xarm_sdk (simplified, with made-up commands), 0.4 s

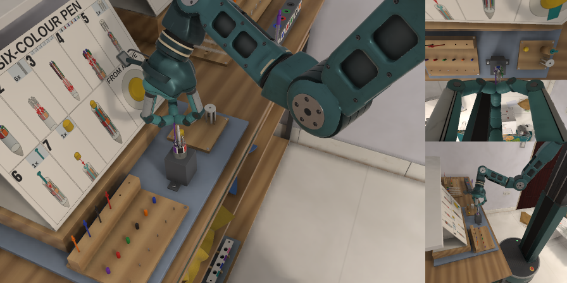R 488 -80 181, -1 -1 -100, -44 -90 1, 1, tips 0 -8 136, 8 4 137, -7 4 137. Base. Camera 146 419 760, 32 -61 -73, -89 -46 0
arm.set_servo_cartesian([488.2, -79.8, 181.1, 179.3, 0.0, -26.3])
arm.set_gripper_position(3)
arm.move_thumb(0.0, -8.5, 136.2)
arm.move_index(7.5, 4.3, 136.7)
arm.move_middle(-7.4, 4.3, 136.7)
base.move(0.0, 0.0, 0.0)

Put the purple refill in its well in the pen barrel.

arm.set_servo_cartesian([489.6, -78.0, 168.7, 179.3, 0.0, -26.3])
arm.set_gripper_position(0)
arm.move_thumb(0.0, -0.5, 129.7)
arm.move_index(-5.5, -2.6, 125.7)
arm.move_middle(4.6, -2.7, 126.0)
